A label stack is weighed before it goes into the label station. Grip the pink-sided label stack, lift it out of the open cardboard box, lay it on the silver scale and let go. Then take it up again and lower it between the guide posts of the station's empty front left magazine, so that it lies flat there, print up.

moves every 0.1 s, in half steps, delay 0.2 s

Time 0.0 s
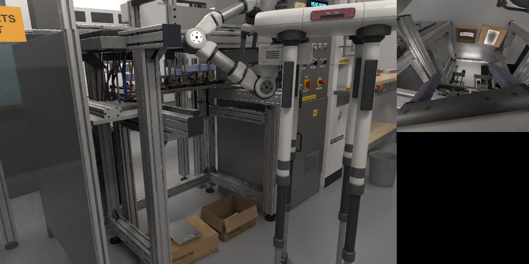C515 R564495622494594535441524423110e497485566

hold
R500504500
R500512500e500512500
R500524500e500524500
R500536500e500536500
R500546500e498542499
R500552500e497546498
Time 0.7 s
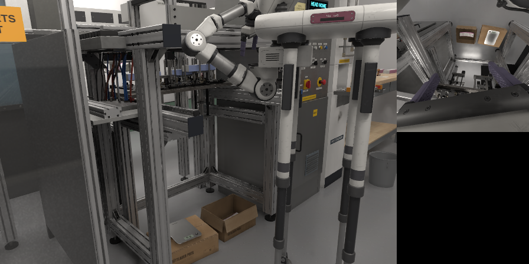C515 R564499622494594535441524423110e497487566

R500548500e498544499
R500542500e500542500
R500542500e500542500
R500540500e500542500
R500542500e500542500
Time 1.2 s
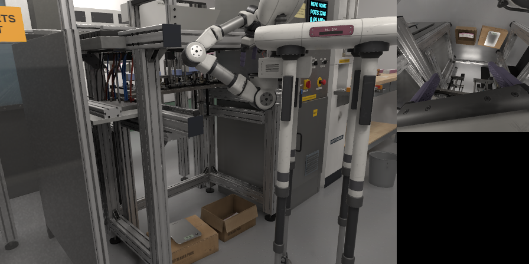C515 R564511622494594535441524423110e497498566

R500540500e502542501
R500544500e500544500
R500542500e500544500
R500544500e500544500
R500542500e500544500
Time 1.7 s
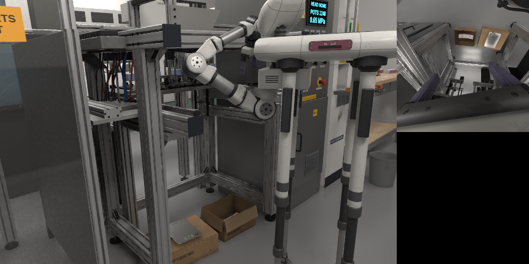C515 R564522622494594535441524423110e497509566

R500544500e500544500
R500542500e500542500
R500542500e500542500
R500542500e500542500
R500536500e502540501
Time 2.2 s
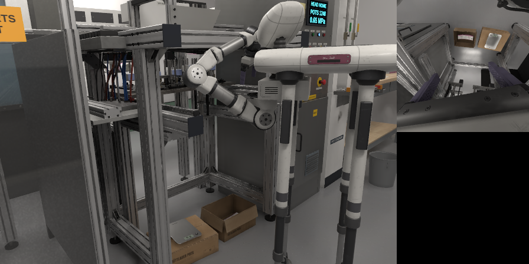C515 R564533622494594535441524423110e497521566

R500526500e503534502
R500514500e503520502
hold
hold
hold
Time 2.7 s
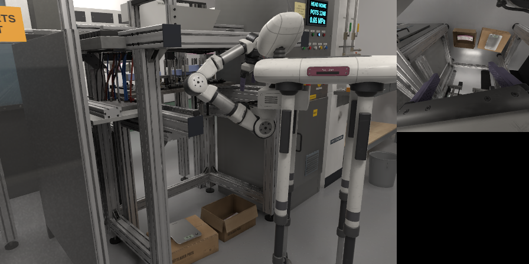C515 R564540622494594535441524423110e497530566

hold
R500504503500500500490
R501520511493504499500
R500542523486510499500
R499566537480516499500
R497582546477520500500e483524553
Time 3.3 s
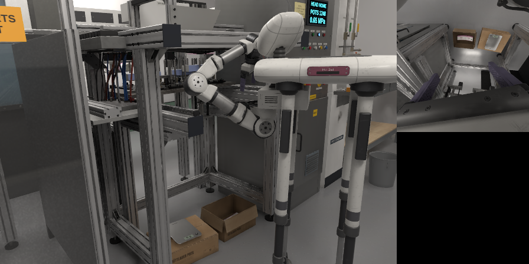C515 R564541623494594533440523423110e497530567

R499594550476522501500e483526563
R501600550476524504500e487524564
R503602548481526505500e491524562
R500604548484528508500e492530565
R499602550488530508500
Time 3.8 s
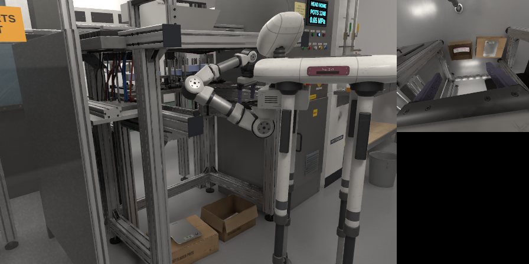C515 R564562635497599514427508432100e493535580

R497602552490534510500
R496598553493536509500
R494596556494538508500e497546564
R491592557492538507500
R489588558491538505500
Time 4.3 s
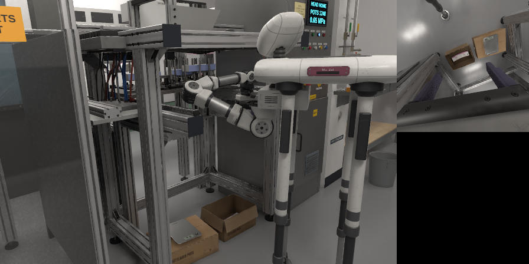C515 R563591649492600502410493457100e492545601

R488584557489538504500
R485584557489536501500
R482584555486536502500
R480586551484536500500
R479588549483536499500e511558544
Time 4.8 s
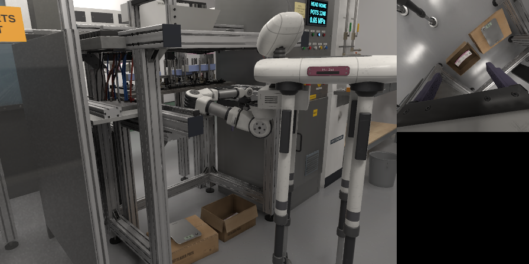C515 R560612662489599496402488487100e493555612

R478590547483534499500e515562545
R478590544482534501500
R478592544482534501500
R476594543482534501500
R476594543484536500500
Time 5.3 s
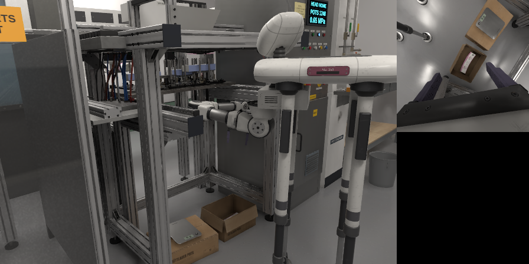C515 R555634675486598483403489520100e497570624

R478592544486536502500
R478592547486536502500
R477590548488536503500
R476590550488538503500
R477592548489538504500
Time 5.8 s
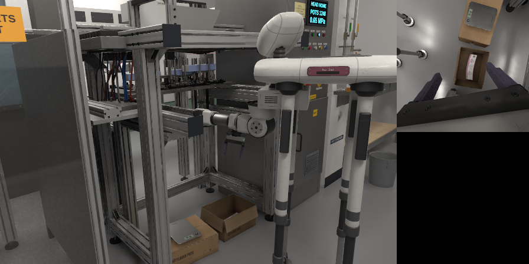C515 R549659686479594474414495551100e504582635

R479596545489534504500
R483602538492528504500
R488606528496520502500
R493602518499512502500
R498592509500506500500
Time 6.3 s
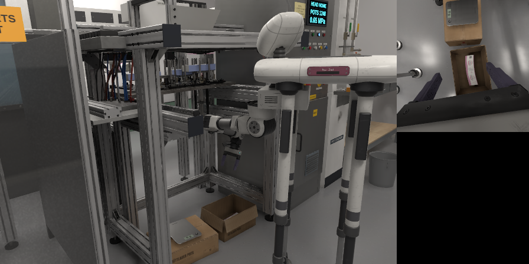C515 R544683698468590472433500574100e517594646

R500572503
R500550500
R500524500
R502508501
R500500503500500500500
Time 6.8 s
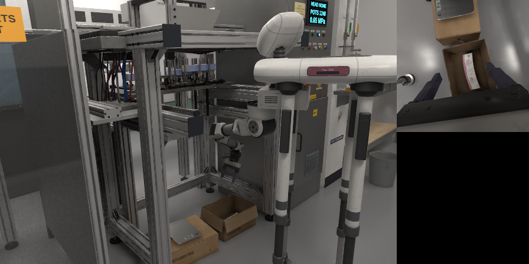C515 R543705700466590473438500578100e525606648

R500500500
hold
R500504500e497510495
R500512500e498518496
R500524500e498524499
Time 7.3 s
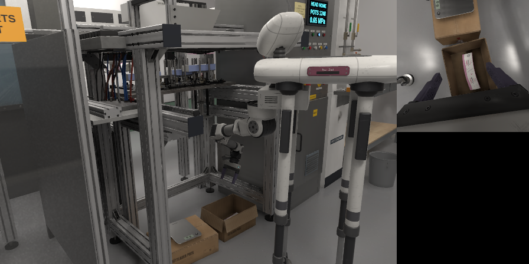C515 R543706700466590473438500578100e526607648

R500532500e499530502
R500540500e500540500
R500546500e501546498
R500556500e506552499
R500552500e503548500
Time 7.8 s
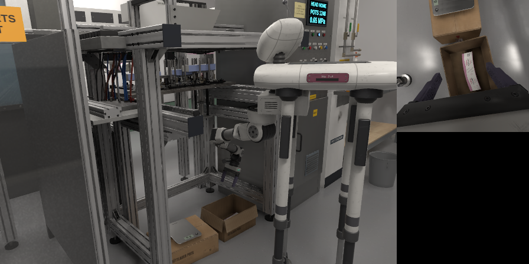C515 R543712700466590473438500578100e526614648

R500546500e500544500
R500542500e498544499
R500542500e500542500
R500542500e500540500
R500542500e500540500
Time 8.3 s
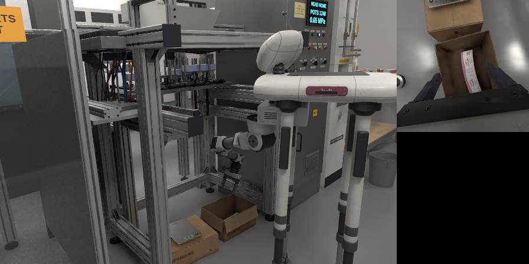C515 R543725701466590473438500578100e526627648

R500540500e498542499
R500542500e500542500
R500542500e500542500
R500542500e500542500
R500542500e500542500
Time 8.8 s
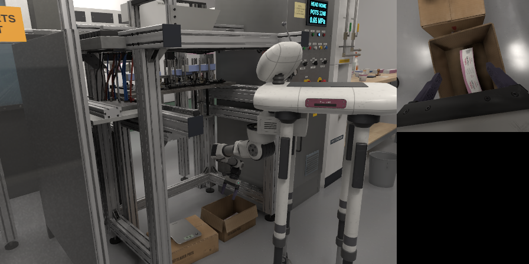C515 R543736701466590473438500578100e526637648

R500542500e500542500
R500540500e498540499
R500542500e500542500
R500540500e498540499
R500540500e500540500
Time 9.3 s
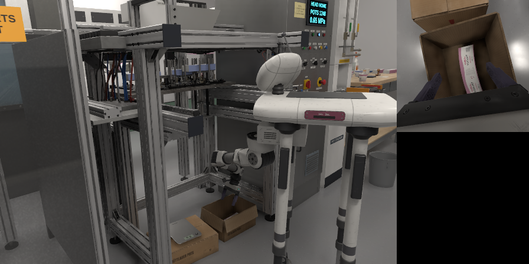C515 R543747701466590473438500578100e526648648

R500540500e500540500
R500542500e500540500
R500542500e500542500
R500540500e498540499
R500540500e498540499
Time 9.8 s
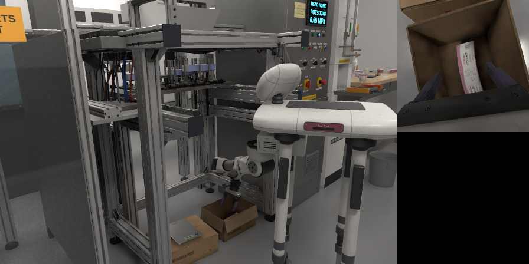C515 R543758700466590473438500578100e526659648

R500540500e498542499
R500538500e497540500
R500532500e494536501
R500522500e496526499
R500512500
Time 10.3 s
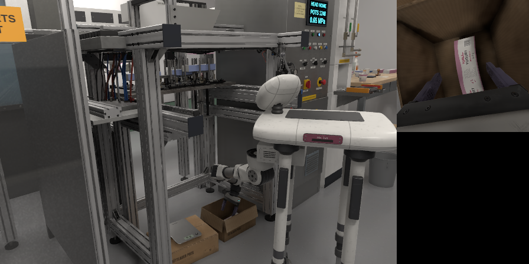C515 R543769700466590473438500578100e526671648

hold
hold
hold
hold
hold
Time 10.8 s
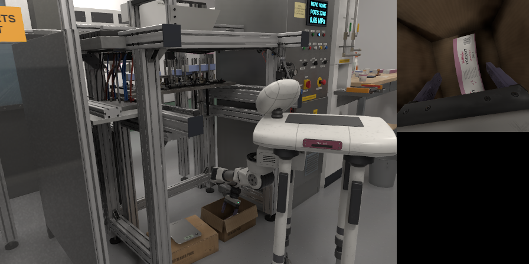C515 R543771700466590473438500578100e526673648

Re506482512
Re509470517
R499506504500500500492
R503524510500498500500
R504542514
R504552514500498500500
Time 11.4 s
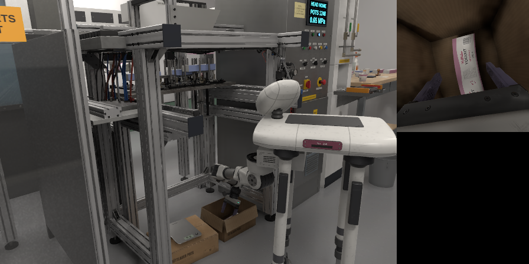C515 R543772701466590473438500578100e527670650

R503556512
R502558507
R500554503e540532504
R500544500e536520506
R500528500e526510506
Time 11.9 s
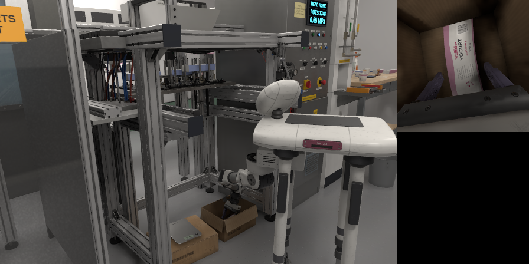C515 R544786704466590472436500577092e537680651

R500514500e513504506
Re503500502
hold
hold
R500500500500500500460
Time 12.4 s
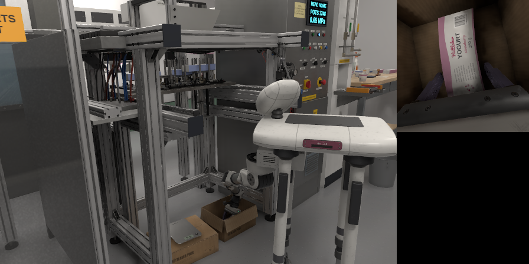C515 R544791704466590472436500577092e543682652

R500500500500500500460
R500500500500500500460
hold
R500500500500500500460
R500500500500500500490
R500490500500500500490
R500468500500500500490
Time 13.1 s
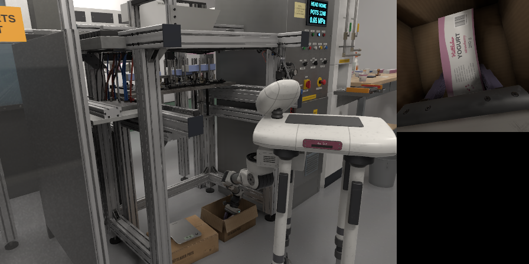C515 R544791704466590472436500577069e543682652

R500436503
R500408503500498500500
R500392503
R499386502
R500384500
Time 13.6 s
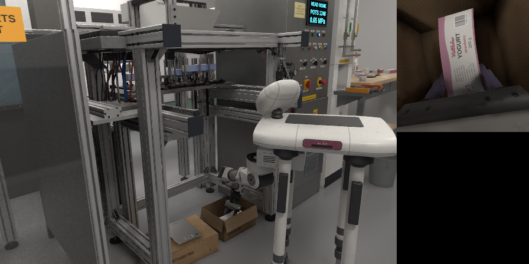C515 R544777704466590472436500577068e533669653

R497382498
R482392488500502500500
R457412468500506500500
R431442448500508500500
R417472437500510500500
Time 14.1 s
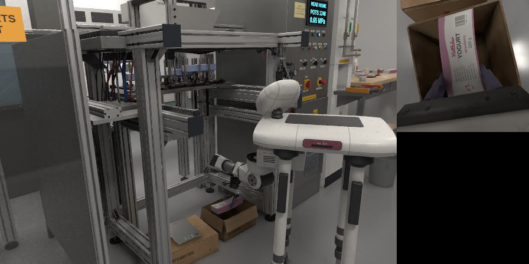C515 R542751703466590473437500578068e524653651

R411492432497512500500
R410498431497514500500
R407498431500514500500
R408500429500512500500
R410498431500512500500
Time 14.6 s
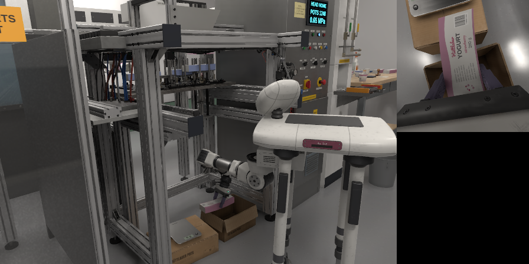C515 R522744687463590476445500584068e506641636

R410498431500512500500
R408498432500512500500
R408498432497512500500e454496407
R410498431499514502500e458502405
R410500431500514500500e467492407
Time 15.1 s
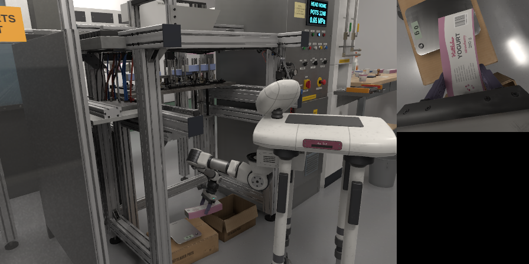C515 R497744669461590481455499589068e492634617

R410498433500514500500e470500399
R408498432500512500500e476502402
R410498431500512500500e484494411
R410498433499512502500e488504409
R421508439500510500500e491520418
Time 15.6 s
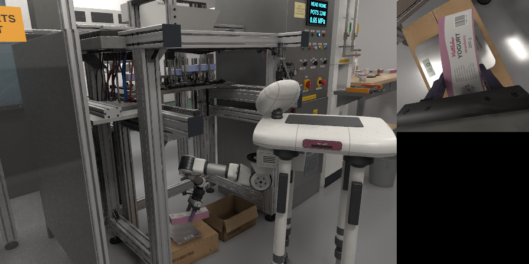C515 R474745651459590485467500594068e484634592

R441526453500508500500e495526439
R460536470502506501500e497540459
R480542487e497552475
R494532495e498540486
R500514500e498518499
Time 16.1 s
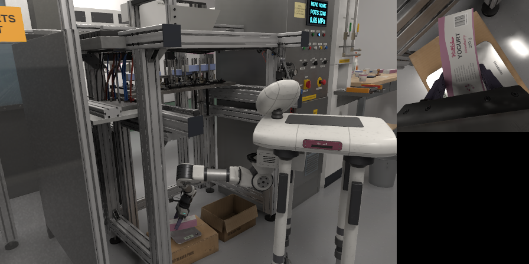C515 R455749637458590489475500597068e482640574

Re500500503
hold
hold
R499496502500502500500
R495498503
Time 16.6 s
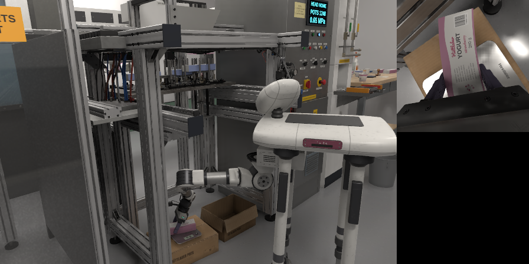C515 R454754636457590489475500597068e481645573

R492500504
R492502507
R492502507500502500500
R493504505
R495504503
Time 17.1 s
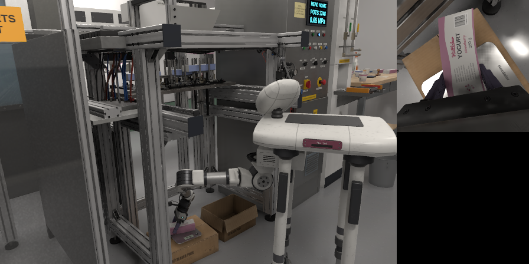C515 R453754637457590490476500597068e481645573

R498506503
R500508500
R500510500
R501498498
hold
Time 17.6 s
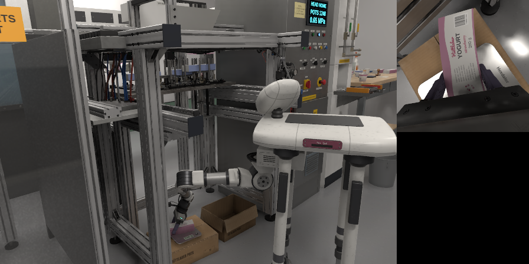C515 R452756638457590490477500597068e481646574

hold
hold
hold
hold
R500500500498500499510
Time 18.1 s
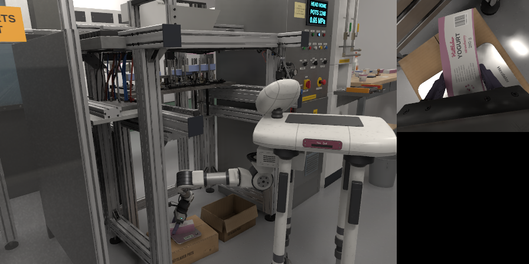C515 R452756638457590490477500597068e481646574

hold
hold
R500500500500500500500
hold
hold
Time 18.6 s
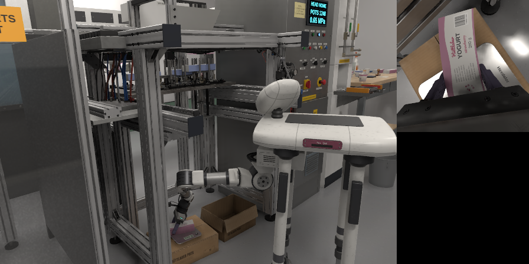C515 R452756638457590490477500597071e481646574

R500496500504502498500
R503488500509504495500
R506476499516506492500
R509466502524510489500
R510456497530514488500
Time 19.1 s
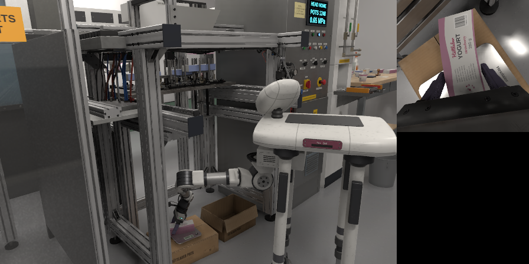C515 R452755638458591493478498598078e481645572

R512452492530518488500
R516452487528522487500
R518458484527526486500
R519468482526528490500
R521482483526530493500
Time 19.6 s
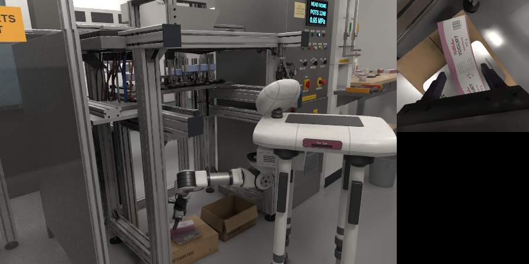C515 R455744637469593520490476597078e485637552

R521496483527528496500
R521506486530526498500
R522512492533520501500e522526446
R522514497534514502500e521540451
R520514501537508501500e522542453
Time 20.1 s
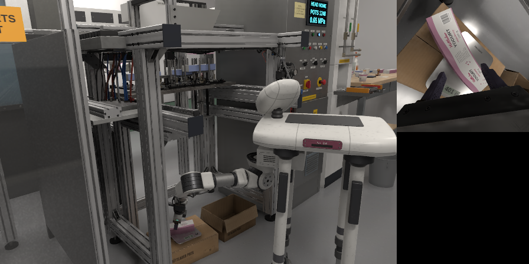C515 R460740632482586548512454588078e491634536

R516510502539502503500e521546461
R513506503539498503500
R510500503538494500500e526550462
R503496500537490499500e526550467
R496494499537486499500
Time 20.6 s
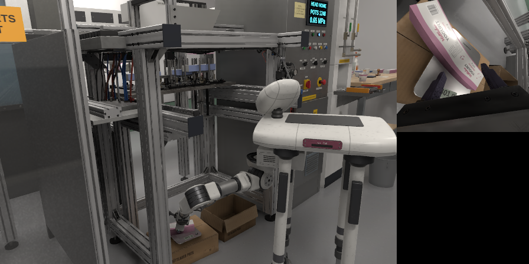C515 R465743632483563576518426565078e498648523

R492492497537484496500e528556474
R485494493535480495500e527554478
R476492491532478495500e529554480
R469496488531476497500e532560482
R460500486529476495500e531560487
